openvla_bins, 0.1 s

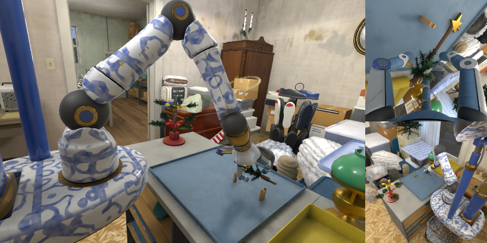R 260 183 664, 44 70 56, 69 -66 30, 62, tips 0 -39 146, 34 20 146, -34 20 147. Base. Camera 456, 5 -95 -29

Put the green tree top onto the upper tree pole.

128 127 128 128 128 128 85 128 128 128 128 128 128 128 128 128 128 128 128
